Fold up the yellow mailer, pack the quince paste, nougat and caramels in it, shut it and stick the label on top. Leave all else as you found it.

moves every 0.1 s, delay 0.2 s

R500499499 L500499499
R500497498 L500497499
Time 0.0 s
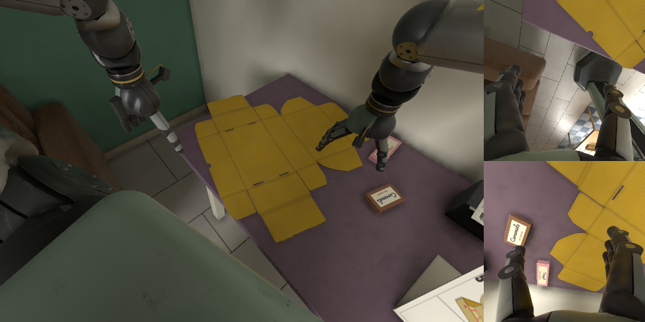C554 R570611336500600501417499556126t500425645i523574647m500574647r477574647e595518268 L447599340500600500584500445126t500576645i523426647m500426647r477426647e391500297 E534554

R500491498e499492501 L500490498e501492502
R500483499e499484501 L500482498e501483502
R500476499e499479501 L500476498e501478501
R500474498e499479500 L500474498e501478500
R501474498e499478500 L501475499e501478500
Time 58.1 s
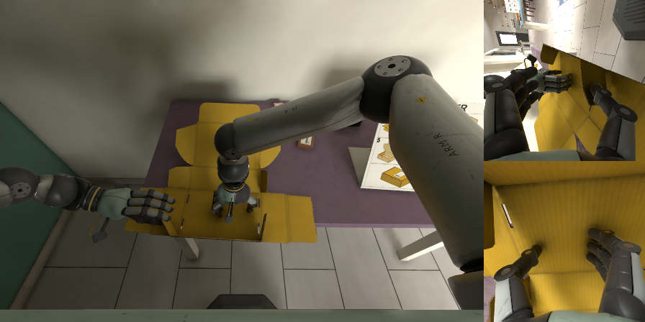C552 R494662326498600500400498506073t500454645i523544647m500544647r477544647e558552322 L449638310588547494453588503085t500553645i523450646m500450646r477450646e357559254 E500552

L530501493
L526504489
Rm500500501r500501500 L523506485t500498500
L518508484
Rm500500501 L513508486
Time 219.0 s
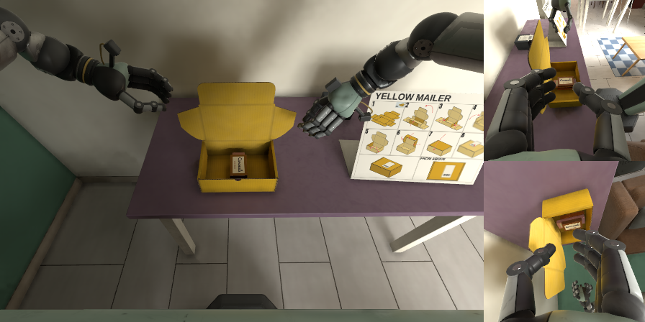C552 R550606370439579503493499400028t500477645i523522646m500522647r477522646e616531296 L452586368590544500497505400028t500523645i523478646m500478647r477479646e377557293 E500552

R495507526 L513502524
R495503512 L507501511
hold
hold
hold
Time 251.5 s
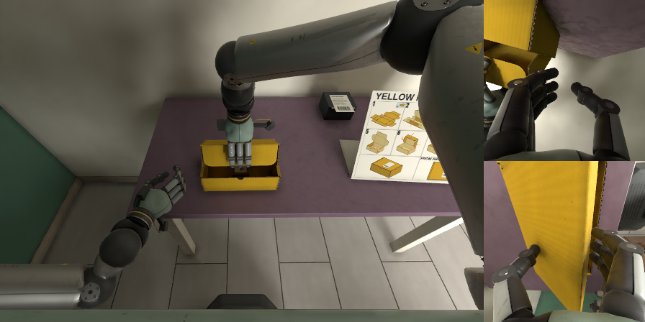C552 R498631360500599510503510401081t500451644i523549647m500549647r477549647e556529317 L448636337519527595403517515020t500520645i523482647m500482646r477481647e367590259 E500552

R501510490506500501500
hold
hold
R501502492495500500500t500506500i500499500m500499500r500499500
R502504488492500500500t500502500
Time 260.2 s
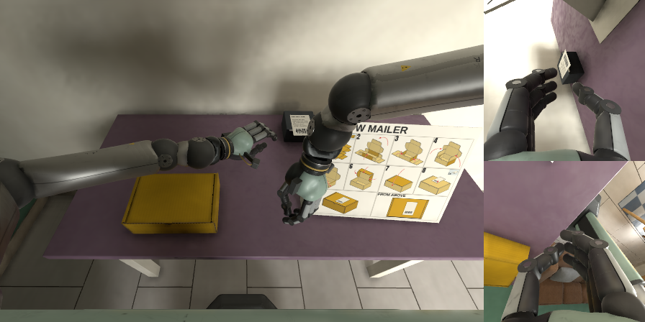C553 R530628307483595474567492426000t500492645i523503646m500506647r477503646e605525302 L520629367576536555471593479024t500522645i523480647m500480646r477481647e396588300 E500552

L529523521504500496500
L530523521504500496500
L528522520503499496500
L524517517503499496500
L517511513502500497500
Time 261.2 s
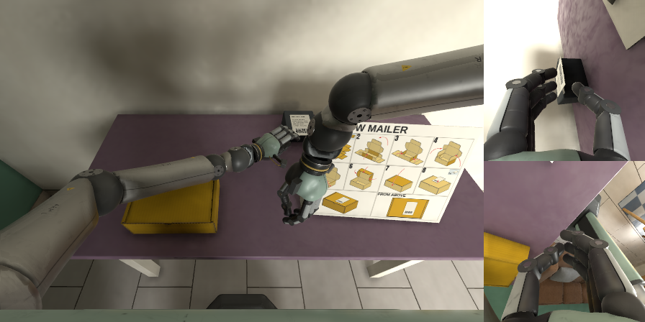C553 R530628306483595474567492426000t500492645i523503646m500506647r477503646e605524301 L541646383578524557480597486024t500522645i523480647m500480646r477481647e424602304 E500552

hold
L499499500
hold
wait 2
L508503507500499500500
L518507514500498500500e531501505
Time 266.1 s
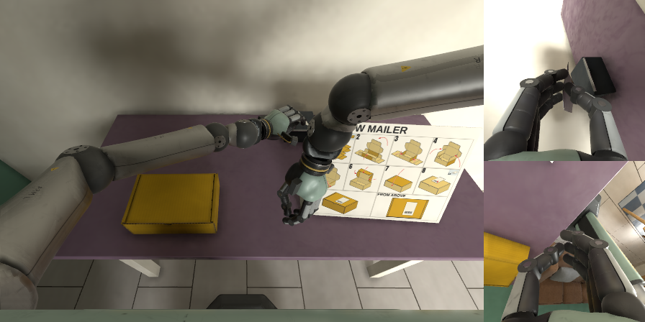C553 R530628306483595474567492426000t500492645i523503646m500506647r477503646e605525302 L540624383575533558474594480000t500507644i523497646m500492646r477493646e417589309 E500552

L456494469496500497500m500505498
L456496469496499496500t500495498r500502499e455496475
L455498469495499496500
L456499470495500496500
L455500469496499496500i500502499m500506498r500501500
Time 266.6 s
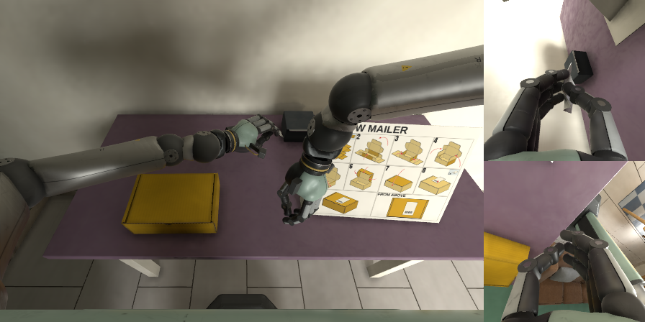C553 R530628307483595474567492426000t500492645i523503646m500506647r477503646e606525302 L518621368575533557478594473000t500507644i523498645m500492646r477495645e395587300 E500552

L455499469496499496500
L457499470496499496500e464484464
L456500469496499496500
L456499470496500496500i500501500
L456500470495500497500
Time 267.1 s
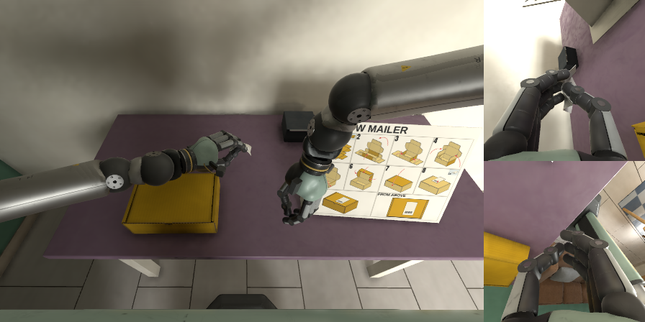C552 R530628307483595474567492426000t500492645i523503646m500506647r477503646e606525302 L491621349576532556487593465000t500507644i523499645m500492647r477495645e370580276 E500552

L457500470496499497500r500502500
L456500470496499496500
L457499470496499496500
L457499470496499496500i500502499r500501499
L456499469496499496500m500506498
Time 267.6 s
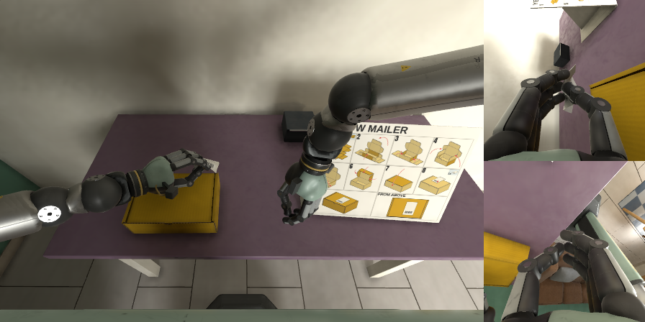C552 R530628307483595474567492426000t500492645i523503646m500506647r477503646e606525302 L467621333577532555494590457000t500507644i523499645m500492647r477496646e357566250 E500552

L458499471496499496500
L466500476496499497500
L474500482497500498500
L488499491
L497500497t500497499i500501500
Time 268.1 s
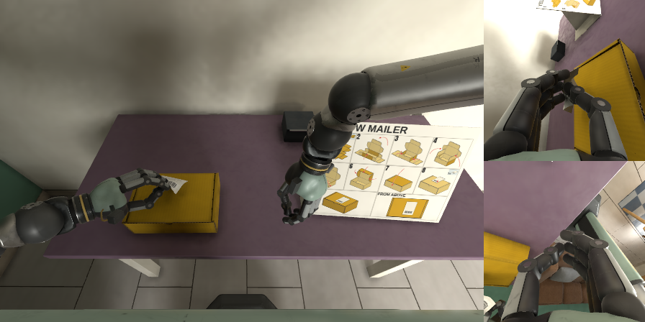C552 R530628307483595474567492426000t500492645i523503646m500506647r477503646e606525302 L446620319578531554500587450000t500507644i523499645m500492647r477496645e354550231 E500552

Lt500498499i500500501m500505498r500499500
hold
Lt500498500r500499501
Li500500499
hold
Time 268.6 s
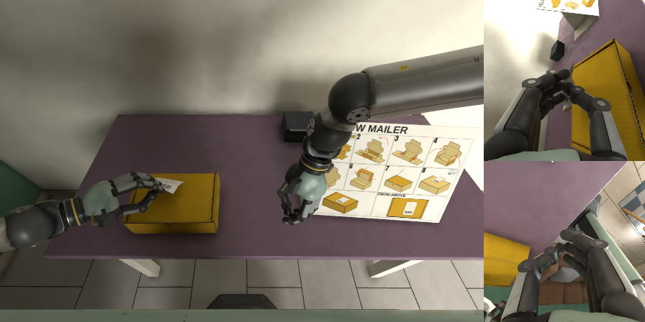C552 R530628307483595474567492426000t500492645i523503646m500506647r477503646e606525302 L445620319578531554500587450000t500507644i523499646m500493647r477495645e354549230 E500552

L502499499t500499500m500503499
Lm500504499
Li500499501
hold
hold
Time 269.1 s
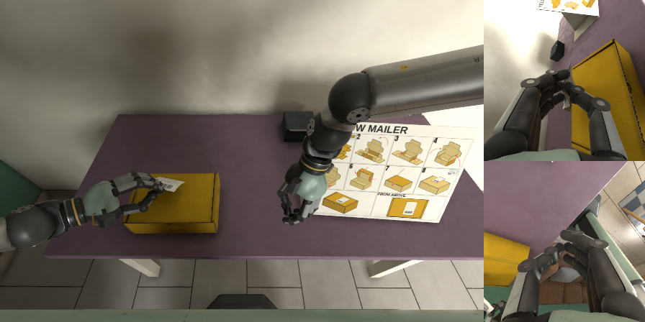C552 R530628307483595474567492426000t500492645i523503646m500506647r477503646e606525302 L445620319578531554500587450000t500507645i523499645m500493647r477495646e354549230 E500552

R490500504502496502500 L502504502500499500500
R478500509505492503500 L502508505499497500500
R468500514507490504500 L502510506499497500500
R460499517509487506500 L502510505499497500500
R458499518509486507500 L502509503498498500500
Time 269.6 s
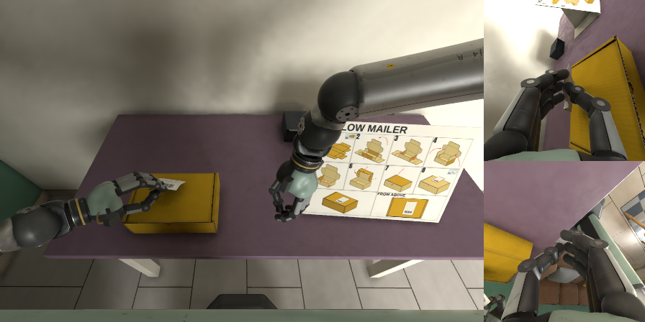C552 R522628311481596478574499433000t500492645i523503646m500506647r477503646e599525306 L446623321577531556501586449000t500507645i523498646m500493647r477495646e354552233 E500552

R459500518509486507500e469499513 L502509500497499500500
R460500518509486507500e469498511 L501509497497499500500
R460499518509487507500 L501508495497499500500
R459499518510486507500 L501507494497500500500
R458500518510486507500 L502508494497500500500
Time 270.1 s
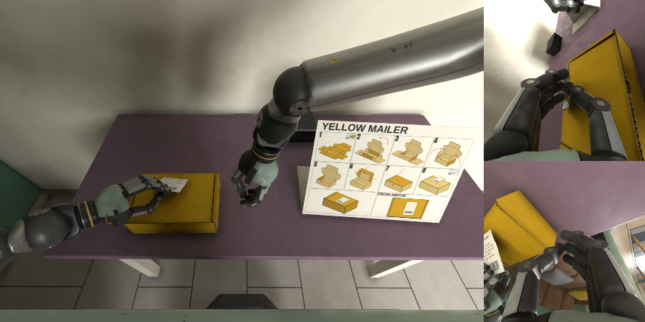C552 R498628322474596488588518456000t500492645i523503646m500506647r477503646e582524313 L446629321575534556503583445000t500507645i523498646m500493647r477495646e354554235 E500552

R459500518509486507500 L501508495498500500500
R460500518509487507500 L501506496498500500500
R459499519510486507500 L501506495498500500500
R460500517509487506500e470505504 L501506495498500500500
R467500514507489505500e474503502 L501506496497500500500
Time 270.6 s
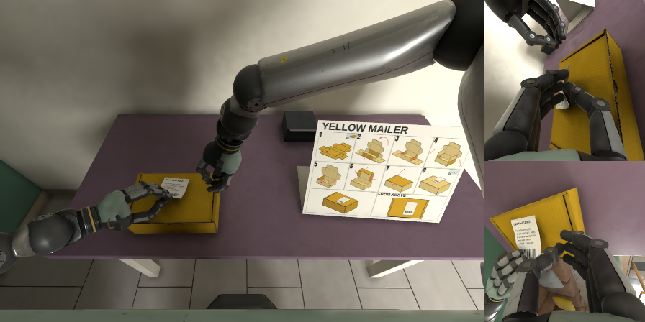C552 R475628333465593497593535486000t500492645i523503646m500506647r477503646e566527317 L446633318576536554504581441000t500507645i523498646m500493647r477495646e354555236 E500552

R476499510506492505500 L501506496
R489499505504496503500 L501503498499500500500
R498499501
hold
hold
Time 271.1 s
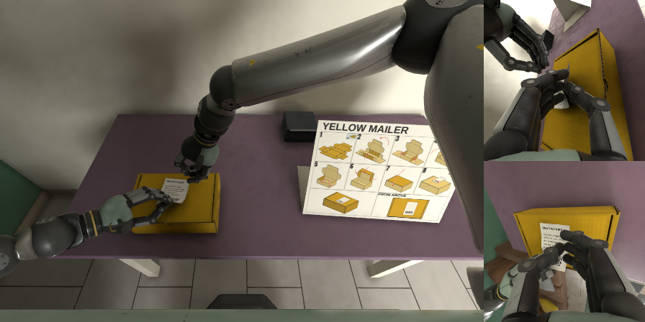C552 R463628338460591500591540501000t500492645i523503646m500506647r477503646e558528318 L447636317576538553504579439000t500507645i523498646m500493647r477495646e355556236 E500552

hold
hold
R502499499
hold
hold
hold
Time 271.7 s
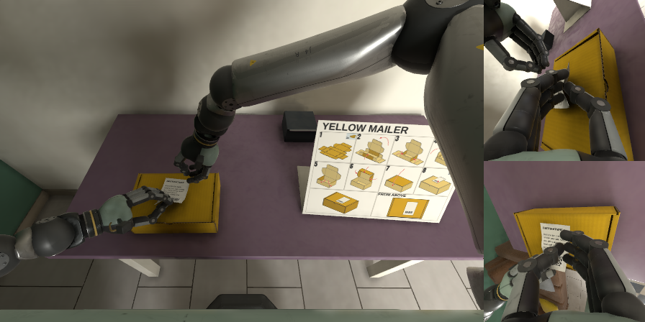C552 R463628338459591500591541501000t500492645i523503646m500506647r477503646e558528318 L447636317576538553504579439000t500507645i523498646m500493647r477495646e355556236 E500552

R494503498
R486507497500500499500
R479511496
R476512497500500498500
R478513497
R482513497500500499500
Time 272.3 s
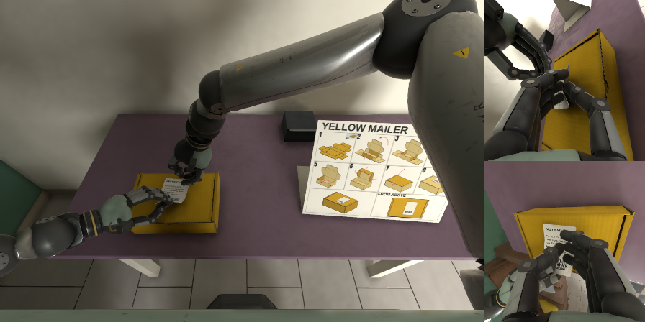C552 R456632337461592500592539501000t500492645i523503646m500506647r477503646e548532318 L446636317576538553504579439000t500507645i523498646m500493647r477495646e355556236 E500552

R489512498 L502499500
R496509498501500500500 L502500501
R499509499
R500508499 L501499500
R500505499
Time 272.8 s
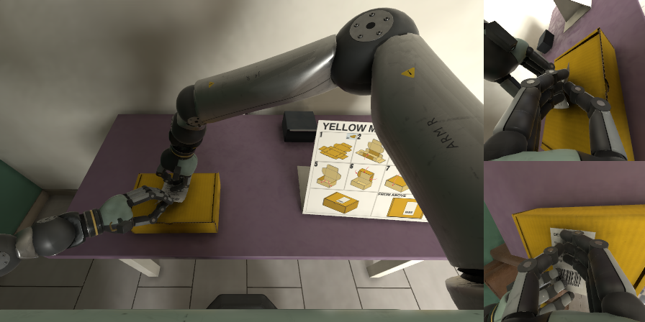C552 R449639336462593500593538501000t500492645i523503646m500506647r477502646e541537318 L447636318576538553504579439000t500508645i523498646m500493647r477495646e355557237 E500552

R500503498 Lt500497498i500502499
Rm500497499 Lt500496498i500503498
hold
Li500502499r500501500
R501503498 L501497500t500499500i500501500m500501500
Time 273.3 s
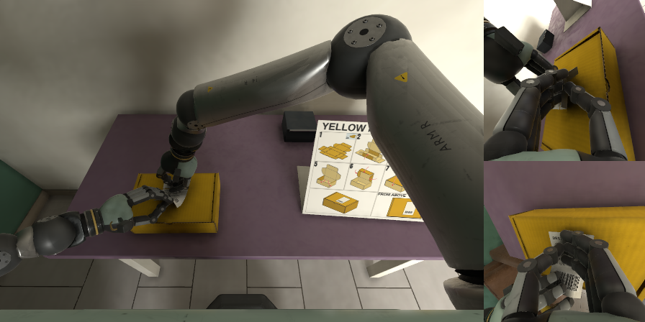C552 R449640337462593500593538501000t500491645i523503646m500505647r477499645e541538318 L447636318576538553504579439000t500508645i523497646m500493647r477495646e355557237 E500552

R501504498m500498499 L501496501t500501500i500499500m500499500r500499500
L501495502i500499500
L501495502t500501500i500498500m500499500r500498500
Lt500501500m500498500r500498500
Rt500502498m500499500 L500497498t500503499i500496500m500496500r500496500
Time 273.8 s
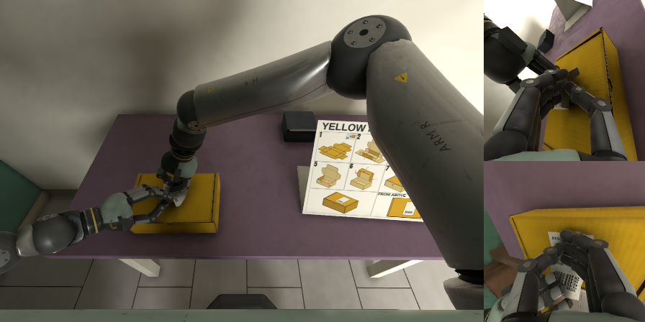C552 R449640337462593500593538501000t500491645i523503646m500505646r477499644e541538318 L446635319576538553504579439000t500510645i523496646m500492647r477495646e355556237 E500552

L495495494t500507499i500491500m500493499r500492500
L490494491t500508499i500489501m500493500r500491501
L486493489t500507499m500495500
L485491488501500500500i500495500m500497500
Rt500503499m500501501 L480487483503500500500t500502499e501479477
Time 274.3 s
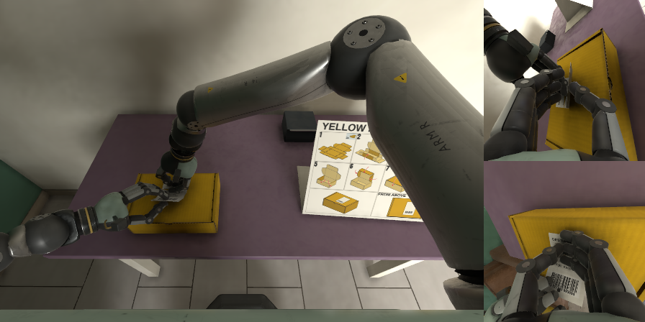C552 R449641336462593500593538501000t500490644i523502646m500504646r477499644e541538318 L443633317576538553504579439015t500519645i523487647m500486647r477487646e355552233 E500552

L473482476505500500500
Rt500503499m500501500 L468478472507500500500t500498499
L468480473507501501500t500498499
Rt500502499 L473482478506501501500t500498499
Rm500502501 L481487483505500500500t500497500
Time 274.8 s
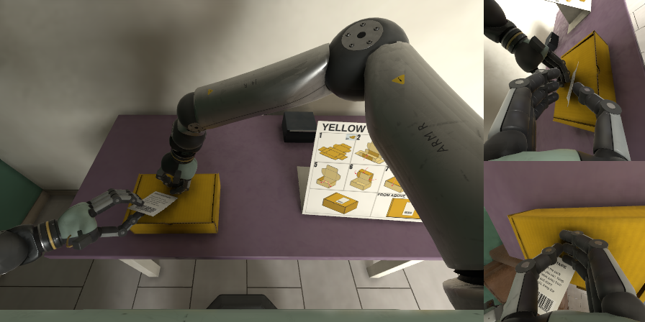C552 R449642337462593500593538501000t500489645i523502645m500503646r477502646e541539318 L431626307575534556504583444020t500522645i523484646m500484647r477484647e356541221 E500552

L491493491
hold
Lt500498500
hold
hold
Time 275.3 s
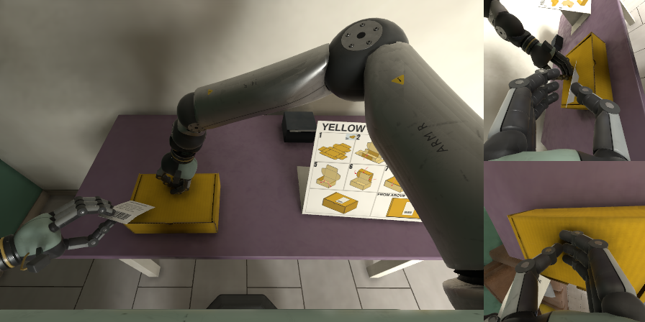C552 R449642337462593500593538501000t500489644i523502645m500504645r477502646e541539318 L422620300576531558503587450017t500519644i523484646m500484647r477484647e360533214 E500552

Lt500499501
hold
Lt500500501
hold
hold
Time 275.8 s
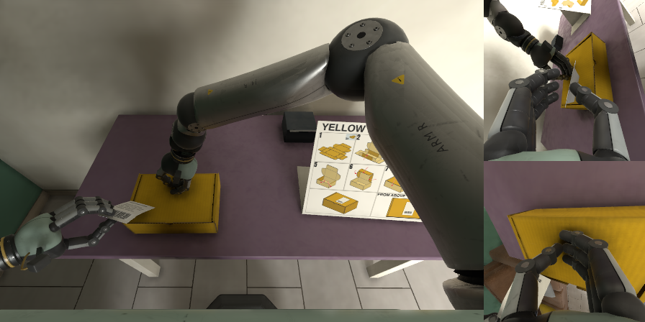C552 R449642337462593500593538501000t500489644i523502645m500504645r477502646e541539318 L422620300576531558503587450016t500517645i523484646m500484647r477484647e360533214 E500552

R503493499500500499500
R506485500500500498500m500503501 Lt500501500
R516478501500500497500t500504498i500499500m500499500r500499500
R526475500500500496500t500509495i500496498m500496498r500496498
R528479500500500497500t500513493i500494497m500493497r500494497
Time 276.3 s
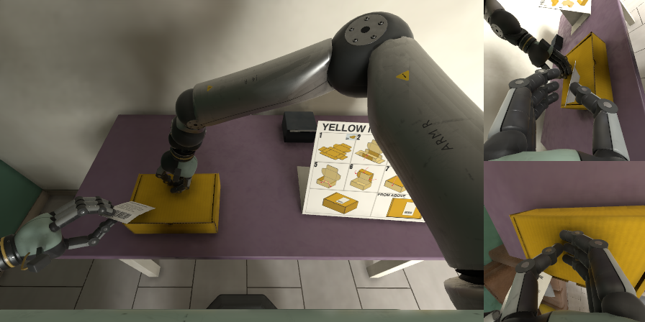C552 R451638337464593500593536501000t500490644i523502646m500506647r477502646e543534317 L422620300576531558503587450016t500518645i523484646m500484647r477484647e360533213 E500552

R524486501500500497500t500509496i500496499m500494498r500496498 L501499499
R515493501t500501500i500502501m500498499r500502501
Rt500497501i500505502m500499500r500505502
Rt500497501
hold
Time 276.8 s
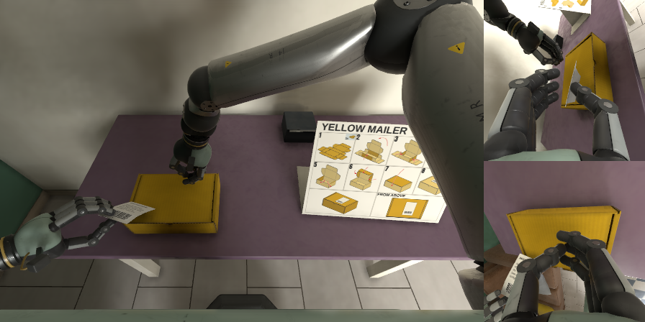C552 R462630338469595500595531501000t500493643i523499644m500507647r477499645e549528317 L422620300576531558503587450017t500518645i523484646m500484647r477484647e359533214 E500552

Rt500502499i500499500m500497499r500499500 Lt500500499
Rt500508496i500496498m500494497r500496498
R502499500t500512494i500494497m500492496r500494497
R502499501t500508496i500497498m500494497r500497498 L502499500 B499501500
R503499501t500501500i500502501m500498499r500502501 L503499502 B497503500
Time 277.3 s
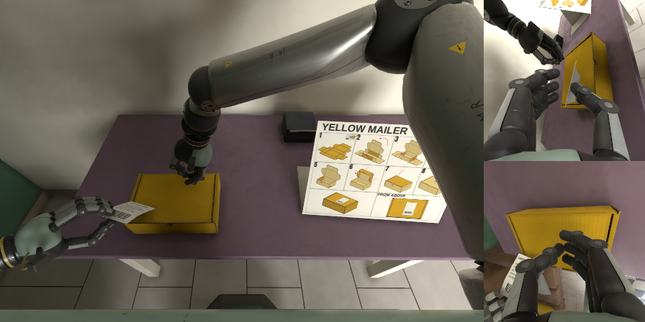C552 R462630337469595500595531501000t500493642i523500645m500506647r477500645e549528317 L422620300576531558503587450017t500518645i523484646m500484647r477484647e360533214 E500552

R504499502t500496502i500505503m500499500r500505503 L504499503 B496504500
R505499503r500504502 L505499502 B496504500
R506499504 L507499504t500500501 B495505500
R507499506t500501499i500499500m500497499r500500499 L508499506 B494506500
R508499506t500507496i500496498m500494497r500497498 L508499506 B493507500
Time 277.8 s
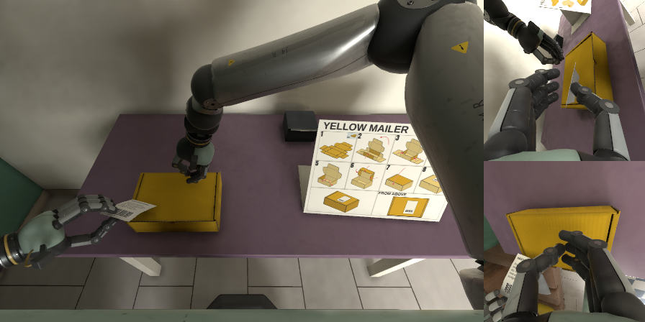C552 R463630339469595500595531501000t500492643i523502646m500507647r477502646e551528317 L424620302576531558503587450017t500518644i523484646m500484647r477484647e359534215 E500552

R508499506t500512494i500494497m500492496r500495497 L508499506 B492507500
R509499507t500508496i500496498m500494497r500497499 L508499507 B492508500
R510499508t500501500i500502501m500497499r500501501 L510499508 B491509500
R510499509t500496502i500505502m500498500r500504503 L510499509 B490510500
R511499509m500498500r500504502 L511499509 B490510500
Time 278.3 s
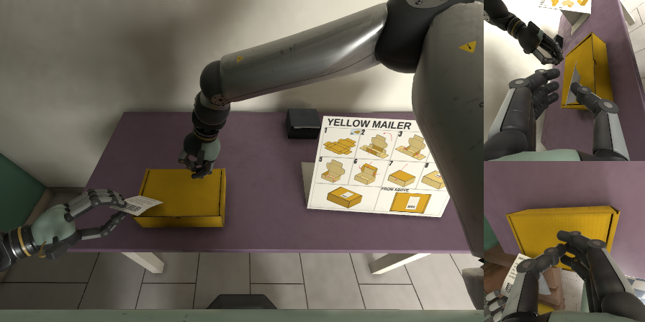C552 R467630343469595500595531501000t500495641i523498644m500507647r477498643e553528317 L428620306576531558503587450017t500519645i523484646m500484647r477484647e357537217 E500552

R511499509 L511499508 B490510500
R512499510t500501499i500499500m500497499r500500499 L512499509 B489511500
R512499510t500507496i500496498m500494497r500497498 L512499510 B489511500
R512499511t500511494i500494497m500492496r500494497 L512499511t500500499 B488511500
R512500511t500508496i500497498m500494497r500497499 L512499510 B488511500
